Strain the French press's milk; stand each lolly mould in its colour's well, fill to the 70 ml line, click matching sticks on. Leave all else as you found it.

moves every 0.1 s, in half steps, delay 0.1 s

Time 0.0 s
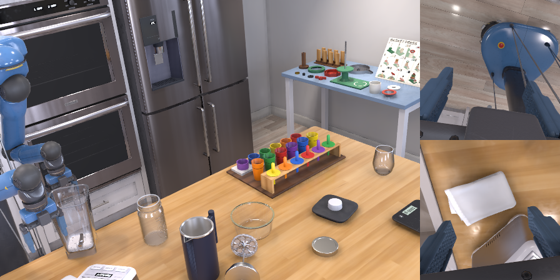C526 R352709522500600500576500565094e283675555 L321748640500600500424500434094e259706687

hold
R504496504500496500500 L508500499502500498500
R513490509500490498500 L520498497504500494500
R527478518500480494500 L544496497507502488500
R540466529501468492500 L569494495511502483500
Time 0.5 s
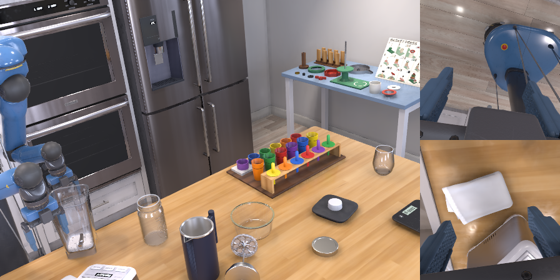C526 R354708523501600500572499570094e284674555 L324747639503600502424504435094e260707686

R555456538499456488500 L593490493516500477500
R571446549499444484500 L615486494518500473468
R578436558497436482500 L627480497520500475500
R579430564495434480500 L630474502518498477500
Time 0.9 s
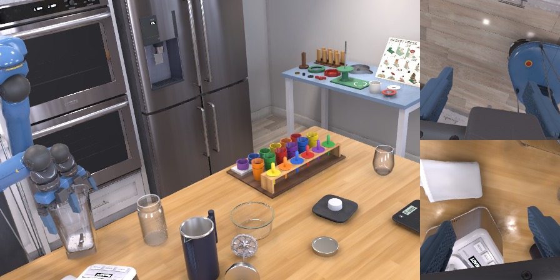C526 R367697532511599502541494591094e289667558 L346745638521597514426525437094e272714677

R579428566494432477500 L632468506516496479500
R577426568494432477500 L630464510513494483500
R573424570492434475500 L628462509507492486500
R571424571490434471500 L626458509503492488500
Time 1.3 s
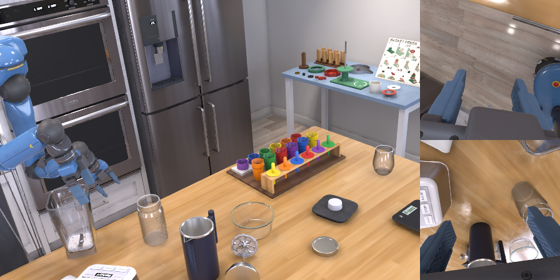C526 R385681547525596507488496599094e297654564 L375738639532591525433541438062e291718662

R569424573490436469500 L624456507499494492500
R567422575488438469500 L624454505494494496500
R561424573486440469500 L622452503490496495500
R555426570486442467500 L620448501486496497500
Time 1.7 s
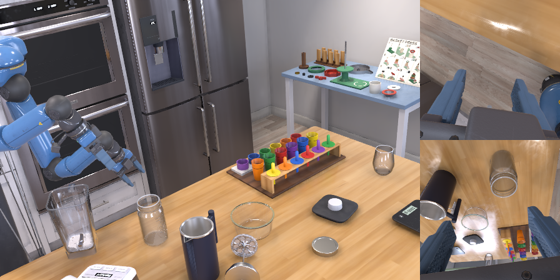C526 R400664563542590515444513582094e301640569 L403728640535590524438542433062e314716651

R546436562486450469500 L616444499482496499500
R536446551488460473500 L615440496480498499500
R525460538493472481500 L615436496478500498500
R516474525495482488500 L612432498476500500500
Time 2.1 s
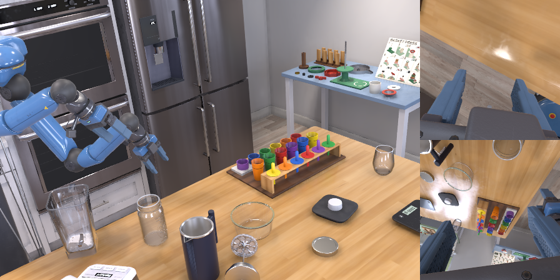C526 R410651576553581523424534555094e303629574 L429716639535593513440533427062e339706648

R507486513497490492500 L610428498474500500500
R502494504 L606426498472500498500
L602422498470502498500
L596418497468502498500
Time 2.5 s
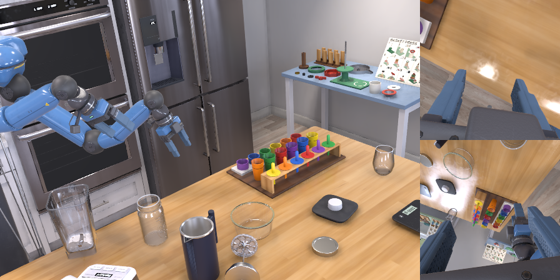C526 R411648579555579525422539550094e303626575 L453701638535594495440518422062e362688650

L584422498470500496500
L568434499474500496500
L550450500480500497500
L532466498486500497500
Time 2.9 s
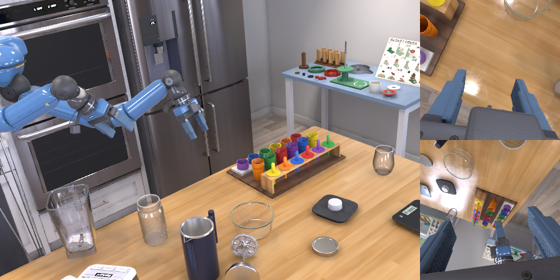C526 R411648579555579525422538550094e303626575 L470685638536590476440503420062e376668655

L516482499492500497500
L506492500
hold
hold
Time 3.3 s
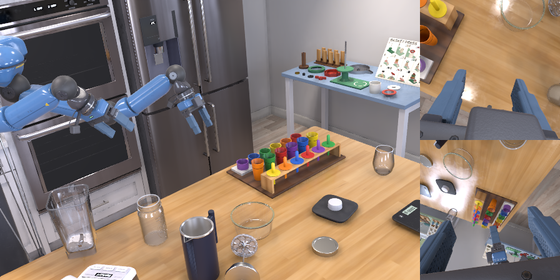C526 R411649579555579525422538550094e303626575 L474682638537589472439500420062e379662657

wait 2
B499503498
B498506495
B497508492
B496510491
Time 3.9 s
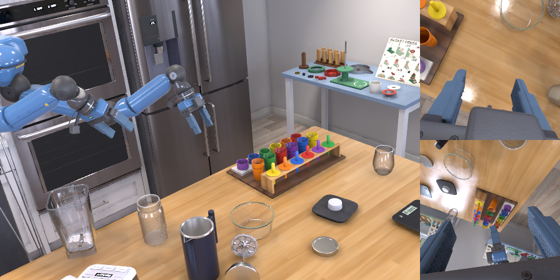C526 R411648578556579525423538550094e304626576 L474682637537589472439500421062e380662657

B495513489
B494515486
B493518484
B492520482
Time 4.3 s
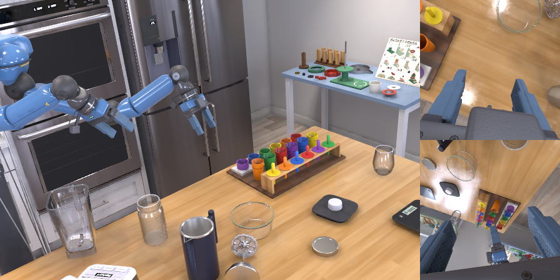C526 R412648578556579523424538553094e304626579 L477682634536589470436500423062e383662657

B492522480
B491525478
L500500500 B490527476
B490529474
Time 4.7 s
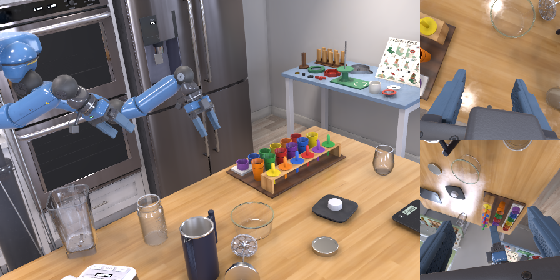C526 R413648576558579519428538558094e306626584 L481682629534589468432500427062e389662658

B489531473
B488533471
B488534469
B488536468
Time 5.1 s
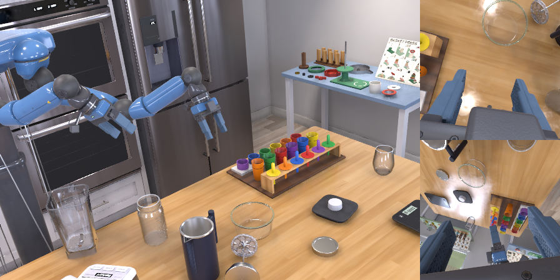C526 R414649575559579515433538564094e308626592 L487682621531589465426500433062e397662658

B487537467
B486538465
B486539464
B485541464
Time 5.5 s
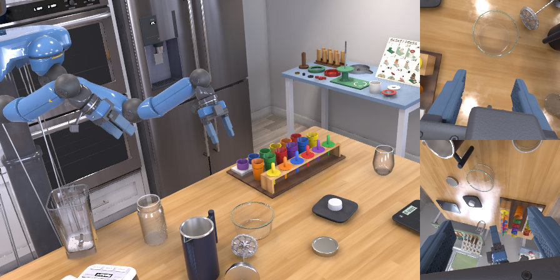C526 R416649572560579508440538570094e311626600 L493682611527589462419500441062e407662656

B485542463
B485543462
B485543462
B485543461
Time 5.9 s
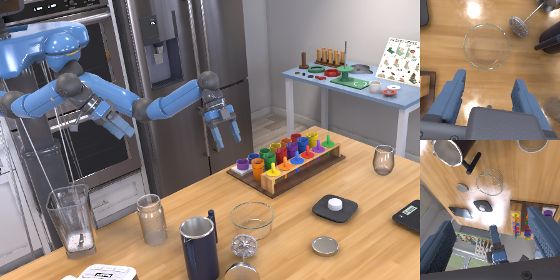C526 R417648570561579501448538577094e317626609 L498682599523589460413500451062e418662654

B485544461
B484544461
B484544461
B485544461
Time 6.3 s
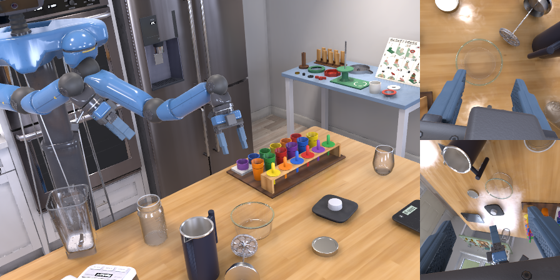C526 R418649566560579493459538583094e325626620 L502682584517589457407500463062e432662649

B485544461
B485543462
B485542462
B486541463
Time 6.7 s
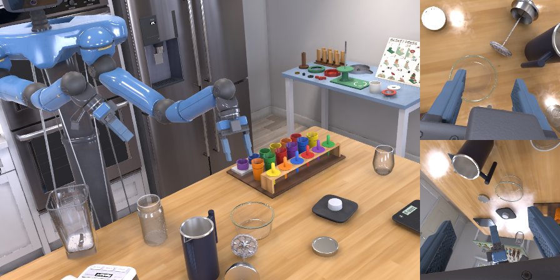C526 R419648563559579487468538587094e331626626 L504682573512589455404500473062e440662645

B486540464
B486539465
B486538466
B487536468
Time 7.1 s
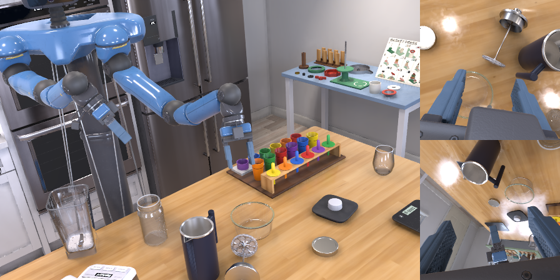C526 R419649560557579480478538590094e338626632 L505682560507589454401500484062e449662639

B487535469
B488534470
B489532471
B489530473
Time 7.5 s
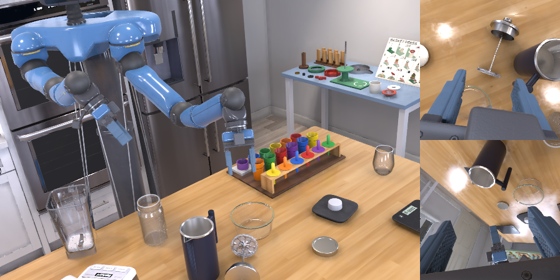C526 R419648558555579474487538591094e346626637 L504682549503589454400500494062e457662633

B489528475
B491525477
B492523479
B492522481
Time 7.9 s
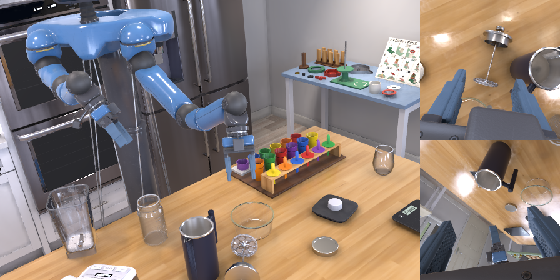C526 R418649555553579470494538592094e352626640 L503682540499589454400500502062e462662628

B492520483
B494517485
B495514487
B495511489
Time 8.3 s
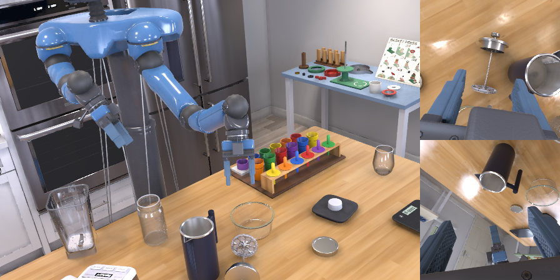C526 R418649554551579467499538592094e356626642 L502682534496589454400500507062e466662624

B496509492
B498507494
B499504496
hold
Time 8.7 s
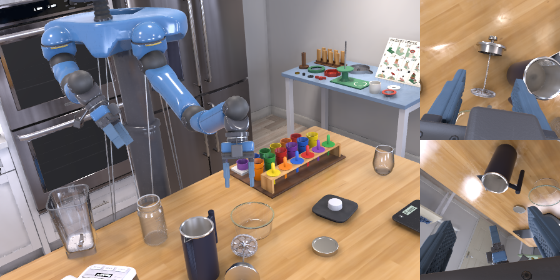C526 R418648553550579466502538592094e359626643 L501682531495589454400500510062e468662622

hold
hold
hold
R500504502 L500504502
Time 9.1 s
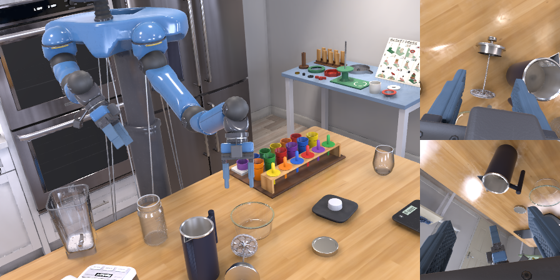C526 R418649553550579466502538592094e359626643 L501682531495589454401500510062e468662621

R500514502e500516500 L500516502e500516500
R500528500e500528500 L500528500e500528500
R500538498e500536500 L500536498e500536500
R500544498e500544500 L500544498e500542500
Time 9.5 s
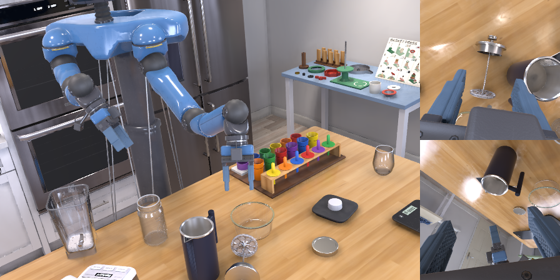C526 R418652553550579466502538592094e359630643 L501686531495589454401500510062e468666622

R500550500e500550500 L500550500e500546502
R500544502e500546500 L500544502e500544502
R500536502e500540500 L500538502e500540500
R500536502e500540500 L500536502e500540500
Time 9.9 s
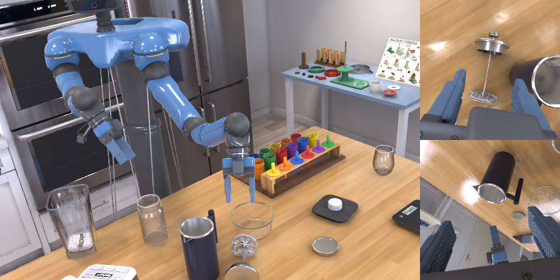C526 R418663553550579466502538592094e359640643 L501696531495589454401500510062e468675622

R500538502e500540500 L500538502e500540500
R500540500e500542500 L500540500e500540500
R500542500e500542500 L500542500e500542500
R500542500e500542500 L500542500e500542500
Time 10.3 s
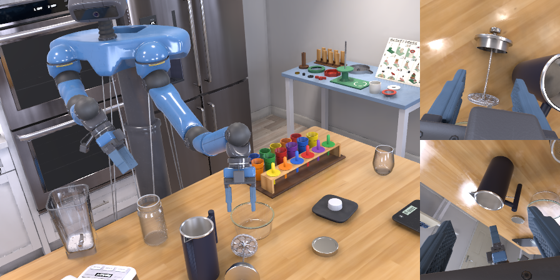C526 R418671553550579466502538592094e359649643 L501705531495589454401500510062e468684622

R500540502e500542500 L500540502e500542500
R500538502e500542500 L498538502e500542500
R500538502e500540500 L498538502e500540500
R498536500e500536500 L500536500e500538500
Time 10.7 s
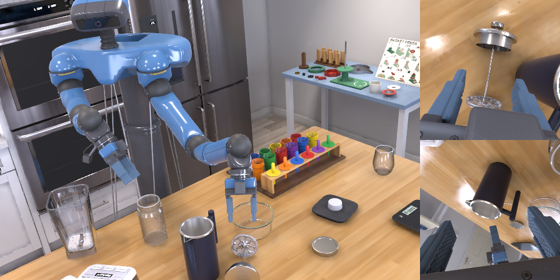C526 R418681553550579466502538592094e359659643 L501714531495589454401500510062e468694622

R498538500e500538500 L500538500e500538500
R500538500e500538500 L500538500e500538500
R500536502e500538500 L500536500e500538500
R500536502e500538500 L500536502e500540500
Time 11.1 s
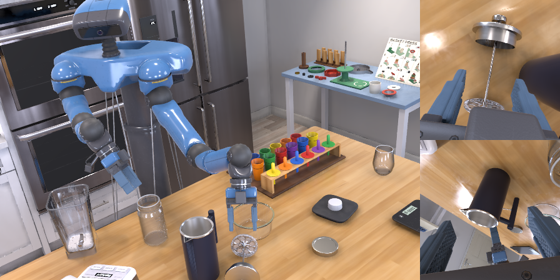C526 R418690553550579466502538592094e359667643 L501723531495589454401500510062e468702622

R500532500e500532500 L500532502e500536498
R500522500e500524500 L500524500e502530498
R500512502 L500512500
hold
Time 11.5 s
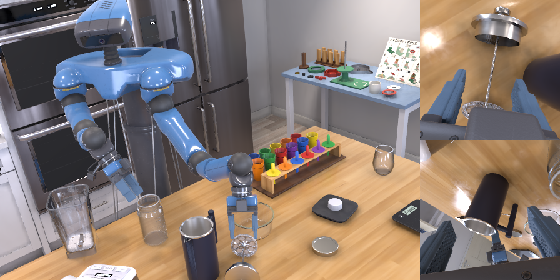C526 R418696553550579466502539592094e359674643 L501730531495589454401500510062e468710621

hold
hold
hold
L500500500
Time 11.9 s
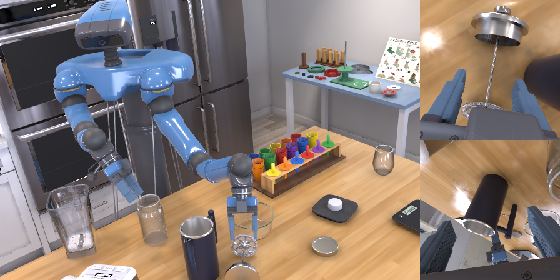C526 R418697553550579466502538592094e359675643 L501730531495589454401500510062e468711621

L498500500
L496498500
L496498498
L496498498
L496498498
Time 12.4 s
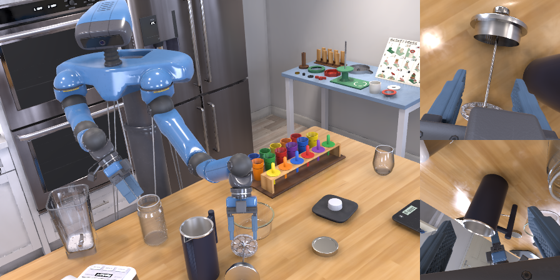C526 R418697553550579466502538592094e359675643 L500730530495589454401500510062e467710621

L496498498498502500500
L496498500
hold
hold
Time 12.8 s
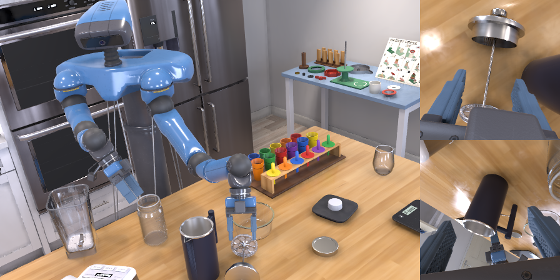C526 R418697553550579466502538592094e359675643 L499730530495588453401500511062e467711621

hold
L500512500500500500474
L498528500
L496548498
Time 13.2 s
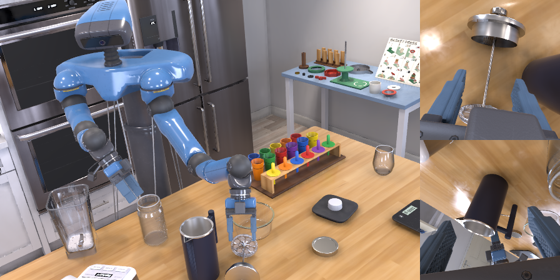C526 R418697553550579466502538592094e359675643 L499732530495588453401500511062e467711621

L496560496500498500500
L497562490
L497556484
L497548482
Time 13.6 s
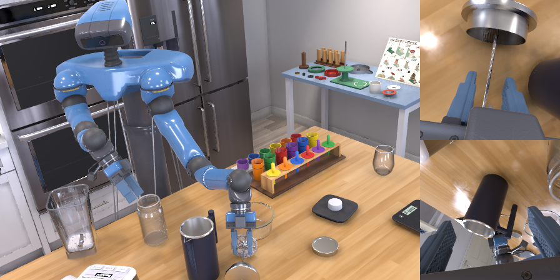C526 R418697553550579466502538592094e359675643 L499745528495588453401500510036e465716623

L497542484
L499526488
L501512492
L500504498
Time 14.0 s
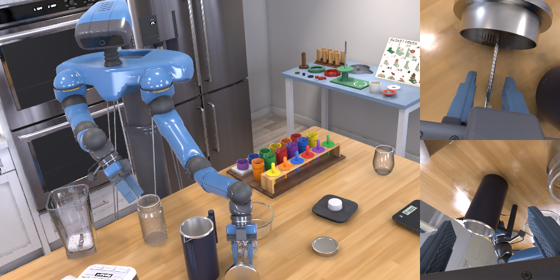C526 R418697553550579466502538592094e359675643 L498753525495588453401500510036e465715622

hold
hold
L500498500500500500464
hold
hold
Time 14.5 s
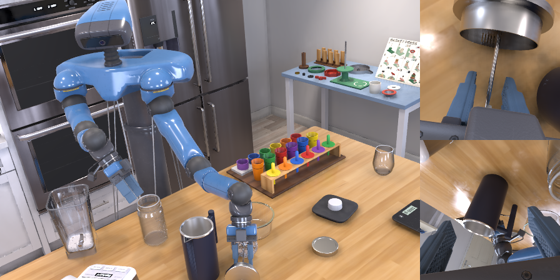C526 R418697553550579466502538592094e359675643 L498753525495588453401500510036e465715622

hold
hold
hold
hold
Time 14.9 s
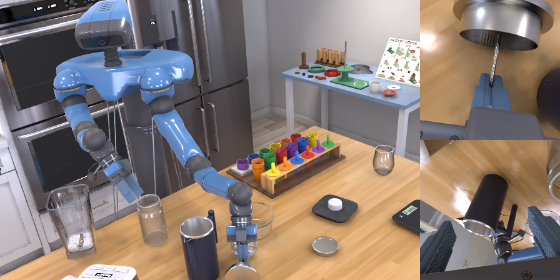C526 R418697553550579466502538592094e359675643 L498753524495588453401500510005e465714622

hold
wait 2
R500496500 L500498500
R500490500e500490500 L500490500e500490498
R500480500e500482500 L500480500e500480498
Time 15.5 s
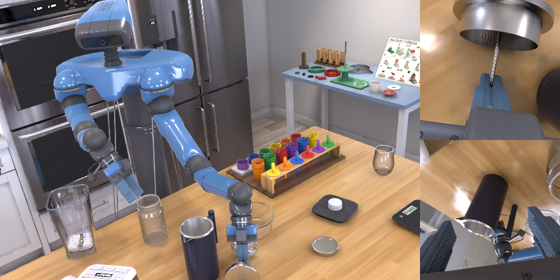C526 R418697553550579466502538592094e359675643 L498753524495588453401500510004e465715622

R500470502e500472500 L498468500e500470500
R498460502e500464500 L498458502e500462500
R498454502e500456500 L500450502e500458500
R498446502e500446500 L500444502e500458498
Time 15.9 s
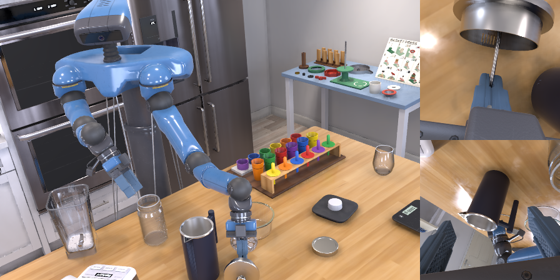C526 R418691553550579466502538592094e359669643 L498747524495588454401500510004e465708622

R500452502e500452500 L500450502e500460500
R500456502e500456500 L500456502e500458500
R500460502e500460500 L500458502e500458500
R500456500e500458500 L500458502e500458500
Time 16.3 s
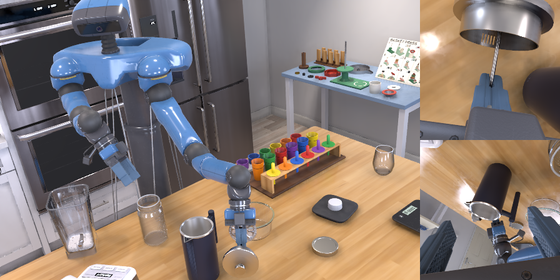C526 R418680553550579466502538592094e359658644 L498736524495588454401500510004e465699621

R500458502e500458500 L498456502e500458500
R500456502e500458500 L498456502e500458500
R500456502e500458500 L500454500e500456500
R498454502e500456500 L500454500e500456500
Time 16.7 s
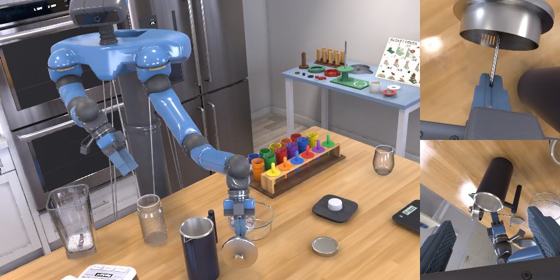C526 R418671553550579466502538592094e359648644 L498727524495588454401500510004e465689622

R498456500e500456500 L500454502e500458500
R500456500e500456500 L500454502e500458500
R500456502e500458500 L500456502e500458500
R500454502e500458500 L500454500e500456500
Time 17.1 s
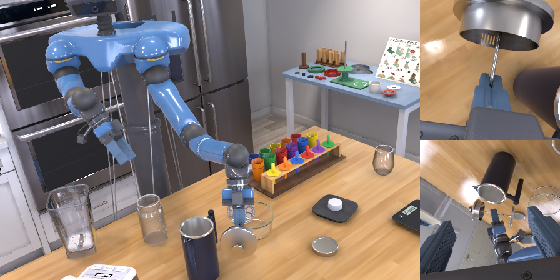C526 R418661553550579466502538592094e359638644 L498717524495588454401500510004e465679622

R500458502e500458500 L500456502e500458500
R500458502e500460500 L498456502e500458500
R498456502e500458500 L498454502e500456500
R498452502e500454500 L500452500e500454498
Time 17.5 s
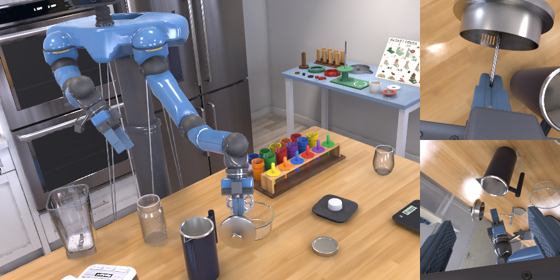C526 R418650553550579466502538592094e359627643 L498706524495588454401500510004e465667622

R500456502e500456500 L500454500e500456500
R500460502e500462500 L500458502e500460500
R500468502e500468500 L500466502e500462502
R498476500e500476500 L500474502e500470502
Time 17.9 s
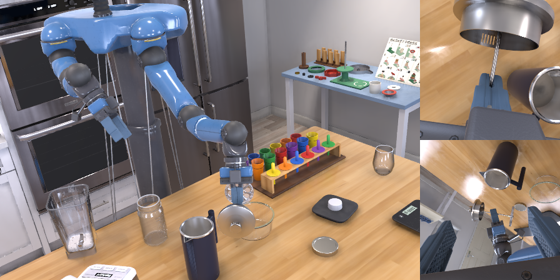C526 R418642553550579466502538592094e359620643 L498698524495588454401500510004e465660621

R500486500 L500484500
hold
hold
hold
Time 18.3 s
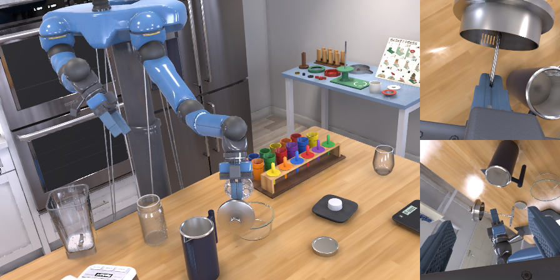C526 R418639553550579466502538592094e359616643 L498695524495588454401500510004e465656622

R498496502
hold
R500502502500502498500 L499498508
R504516502504504496500 L501502518500502502500
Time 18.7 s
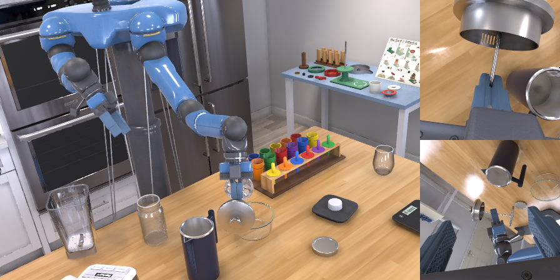C526 R418639553550579466502538592094e359616643 L498695524495588454401500510004e465656622

R510536503509508493500 L505512534500504504500
R516558501513516487500 L510522559500504504500
R522584502519522481500 L512530581500506506500
R528604504524526476500 L512536603500508506500
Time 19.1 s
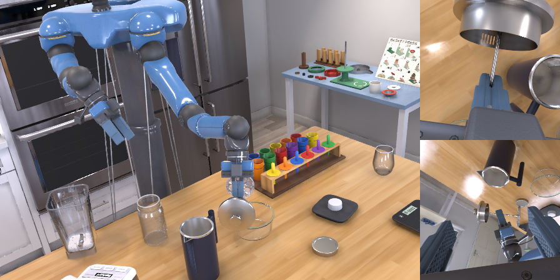C526 R420647553553578467511532594094e359622644 L499698532492588454401498512004e465664627

R528616506526532472500 L511540617498510506500
R527620510526534470500 L503542623496510506500
R525614510524534472500 L495540624496508506500
R519600509520530475500 L487540623496508504500
